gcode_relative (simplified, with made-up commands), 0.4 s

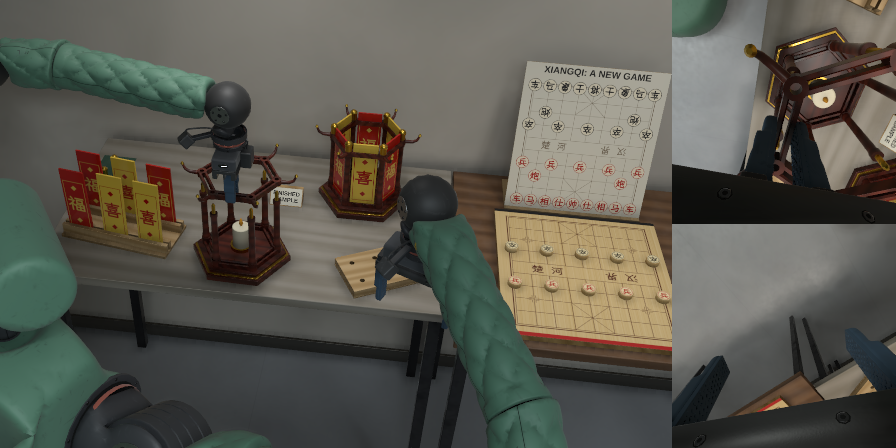R 498 -435 299, 0 0 -100, 0 100 0, 110. L 658 50 226, 1 0 -100, 92 39 0, 15. Base. Camera -433 -790 1256, 68 37 -63, 51 -86 4

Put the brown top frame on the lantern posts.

T1 G91 G1 X0.0 Y0.4 Z0.1
T2 G91 G1 X-0.6 Y-1.1 Z-8.0 A0.0 B0.0 C0.0 S7.3
